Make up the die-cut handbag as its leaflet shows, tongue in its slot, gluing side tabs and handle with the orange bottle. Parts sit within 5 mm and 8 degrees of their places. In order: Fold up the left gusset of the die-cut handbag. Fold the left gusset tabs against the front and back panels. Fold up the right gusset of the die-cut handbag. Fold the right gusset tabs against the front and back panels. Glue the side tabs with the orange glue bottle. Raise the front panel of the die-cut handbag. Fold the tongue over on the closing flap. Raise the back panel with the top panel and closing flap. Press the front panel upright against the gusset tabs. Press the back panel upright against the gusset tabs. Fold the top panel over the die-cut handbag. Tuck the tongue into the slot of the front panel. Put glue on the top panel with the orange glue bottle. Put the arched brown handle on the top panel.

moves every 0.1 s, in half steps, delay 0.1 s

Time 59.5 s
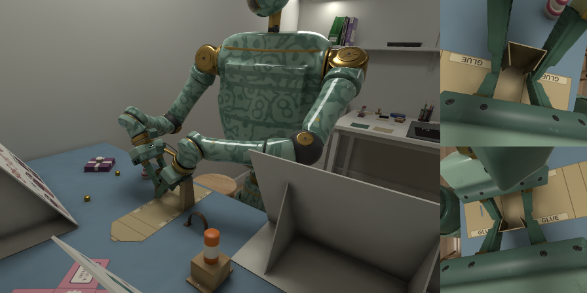C520 R458599433547582468444500417040e451574518 L459610434455584531555500583048e555555402

hold
hold
hold
L502500501500500500490
L502500501500500500490
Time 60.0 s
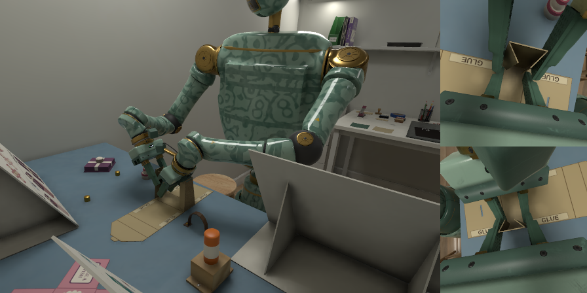C520 R458599433547582468444500417039e451574518 L459610434455584531555499583024e555555402

L499498502500500500496
L499498502
hold
L500500500499500502496
hold
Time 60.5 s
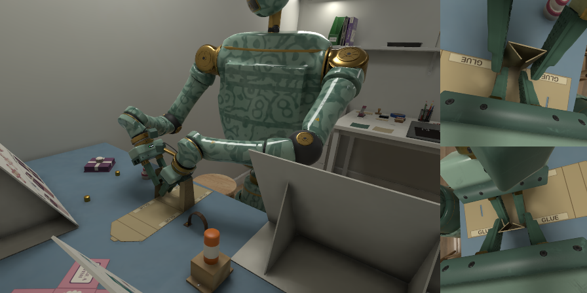C520 R458599433547582468444499417039e451574518 L459609434455584530555500583016e555555402

L499500502
L497500503
L495500506
hold
L497498503
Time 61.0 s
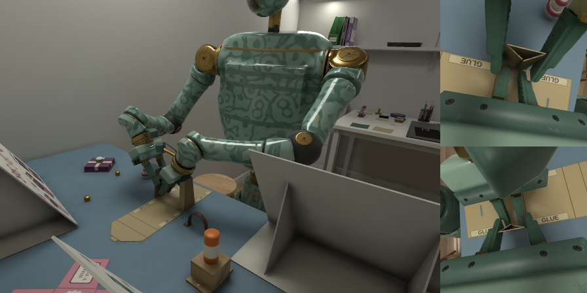C520 R458599433547582468444499417039e451574518 L458610435455584530555500583016e554555403

hold
hold
L500500500
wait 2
L507498495495500491514
L512498492488500483534
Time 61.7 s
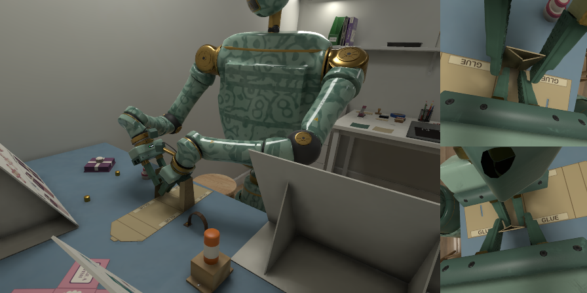C520 R458599433547582468444499417039e451574518 L458610435455584530555500583022e554554403

L515498491483500476500
R502500501500500500511 L514494493480500471494
L516470490478500467500
R500500500500500500525 L520442488478500467500
R499500502 L523422485478500469500
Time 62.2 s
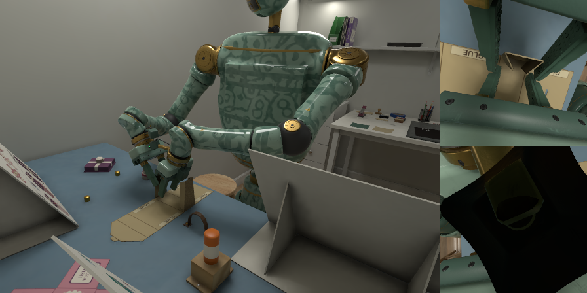C520 R459599433547582468444500417050e451574518 L462607432474595517555500583044e546547404

R495498503500500500504 L524416486480502471500
R480496515e495496509 L520420488483502473500
R467488522e486488514 L521430494486500479495
R480452515e466476511 L549444496493500486500
R500414500e447462498 L585458497497500495495
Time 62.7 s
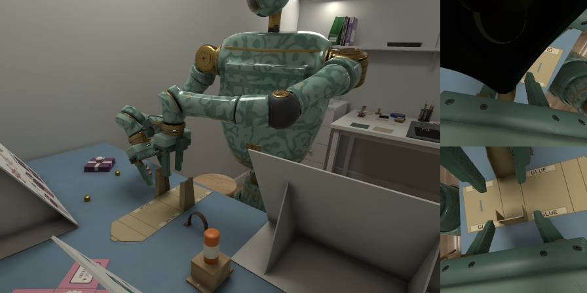C520 R454598436547582468444500417070e448571521 L468586429498600501556501583039e538527401

R516398490502502501500e440454485 L608472495
R521404481503502503497e444454470 L612480496501500498495
R530434457504506501500e466472444 L612492499
R541464430506508502500e489490419 L614504500501500496495
R553488414506512505500e510500402 L612516499
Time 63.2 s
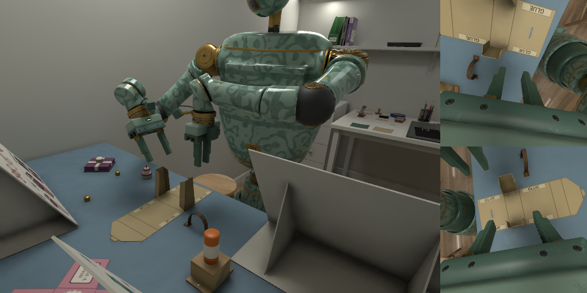C520 R458577431545583468442500419067e437563514 L492581428499600500556501583029e553524387

R556496406506512508496e521502398 L611524497501500498496
R556498406506514508500e530500398 L608532501
R556498403505514507500e536496395 L600538501
R556498403505514507500e543492401 L564526501
R556500403506514508495e550486401 L527510502
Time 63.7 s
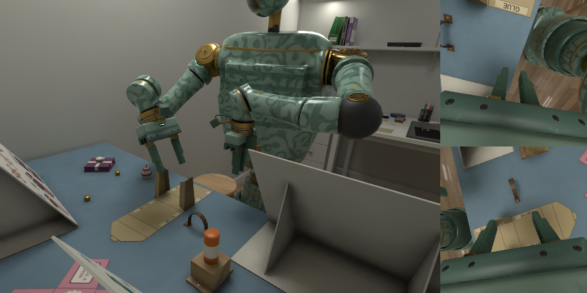C520 R471576408537588469433502426063e442562488 L519587428499600500556501583020e573529378

R554500405506514508500e554480405
R554500405505514507500e559474409
R556498406505514507500e564468413
R557498405505512507496e570460415
R557500405506512508500e573452417
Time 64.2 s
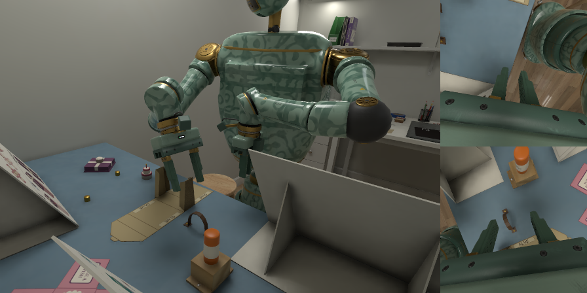C520 R487575381527592472424502435054e460554459 L522589428500600500556500583020e575529378

R554500405506514508500
R550500407505514507500
R542500411503512505500
R528500440501508506500
R513500475499504504497
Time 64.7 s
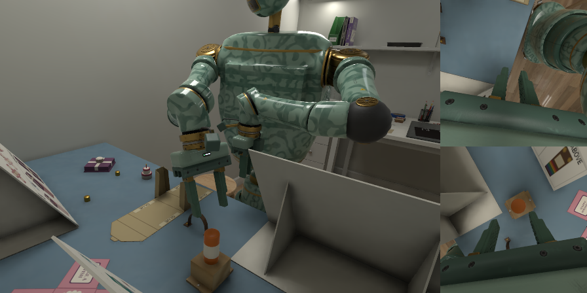C520 R499576357519595475418501443054e479535441 L522589428500600500556500583020e575529378

R501500496499502502497
hold
hold
hold
hold
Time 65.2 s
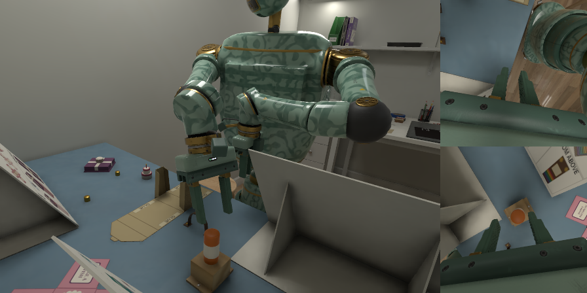C520 R500575356517595475417500444051e480534440 L522589428500600500556500583020e575530378

R497534495
R493570489
R496584492
R498574496498500499491
R500558500
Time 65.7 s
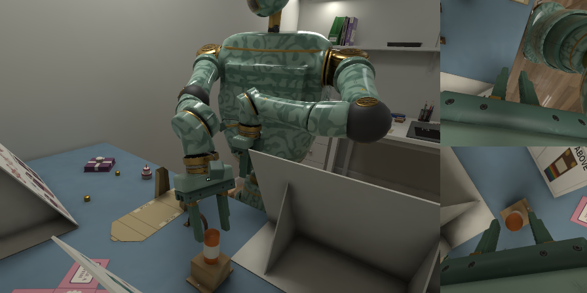C520 R499589354517595475417500444050e484534440 L522589428500600500556500583020e575530378

R499544502
R500522500499500502500
R500508500
hold
R502498501500500500485
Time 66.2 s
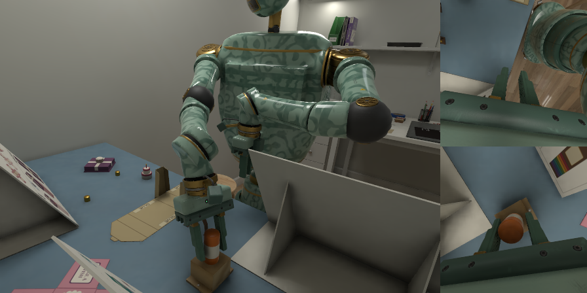C520 R499596354517595475417500444042e486534440 L522589428500600500556500583020e575530378

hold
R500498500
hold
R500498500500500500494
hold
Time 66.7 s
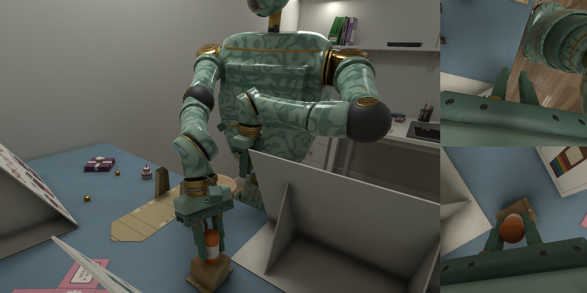C520 R499596354517595475417500444031e486534440 L522589428500600500556500583020e575530378

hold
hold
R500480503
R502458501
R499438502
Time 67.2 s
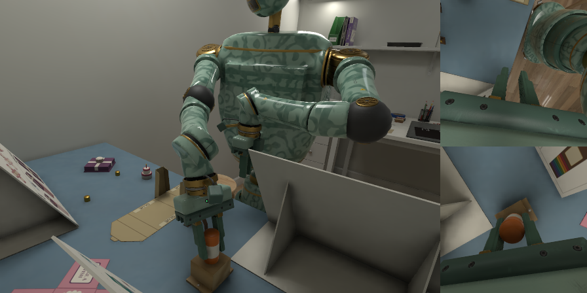C520 R499594354517595474417500444031e484535440 L522589428500600500556500583020e575530378

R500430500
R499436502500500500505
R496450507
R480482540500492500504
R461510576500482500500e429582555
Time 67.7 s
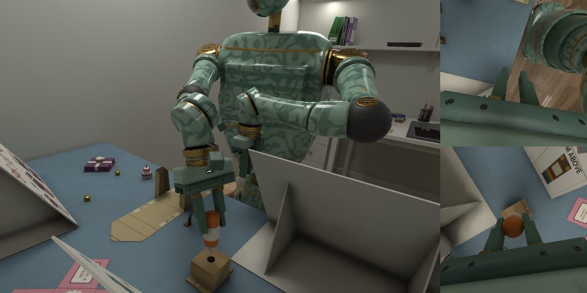C520 R499580354517595474417500444031e481534440 L523589428500600500556500583020e575530378

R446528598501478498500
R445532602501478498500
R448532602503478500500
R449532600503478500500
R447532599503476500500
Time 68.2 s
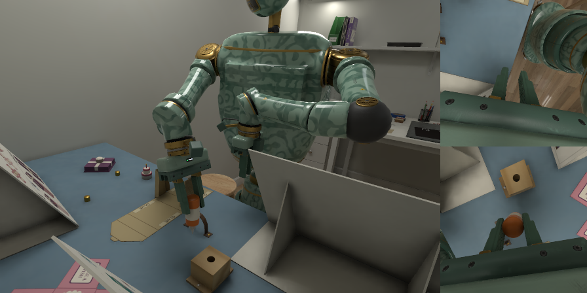C520 R486585377521595477428499431031e463555458 L522589428500600500556500583020e575530378

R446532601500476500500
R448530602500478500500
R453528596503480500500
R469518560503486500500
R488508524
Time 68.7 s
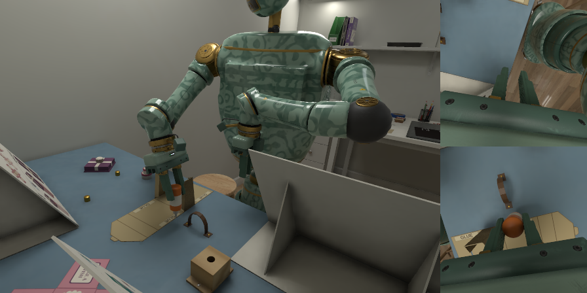C520 R473593402525595481442499419031e449564480 L522589428500600500556500583020e576530378

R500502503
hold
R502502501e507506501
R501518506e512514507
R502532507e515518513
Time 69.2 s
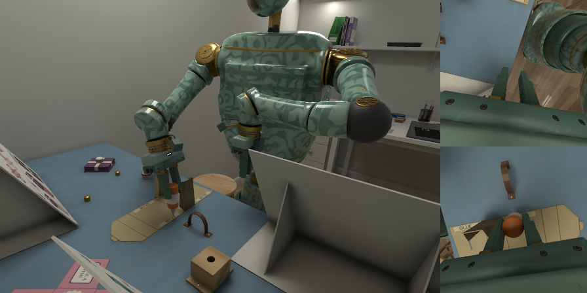C520 R471594405525595483444500417031e448564483 L522589428500600500556500583020e575530378

R501530506
R501532506
R500530503
hold
R502522504
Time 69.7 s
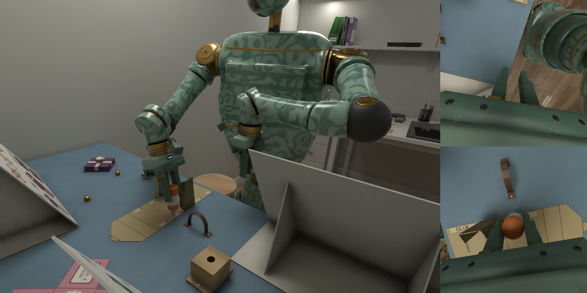C520 R471597405526595481444499417032e449566485 L523589428500600500556500583020e576530378

hold
R502518504
R500508503
R499498502
R492496491
